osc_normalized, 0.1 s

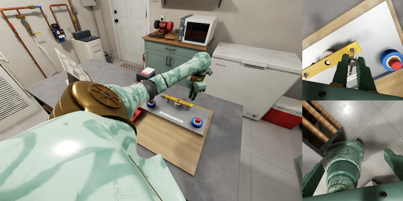R 374 -172 163, 0 0 -100, 0 -100 0, 110. L 520 439 126, 1 -1 -100, -17 -98 1, 16. Base. Head 64 42. Camera 85 75 575, 32 66 -68, 90 -44 0

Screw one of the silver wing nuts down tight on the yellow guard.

[0.000, 0.000, 0.000, 0.000, 0.000, 0.000, -1.00, -0.001, 0.003, -0.034, 0.000, 0.000, 0.000, 1.00, 0.000, 0.000, 0.000, 0.000, 0.000]
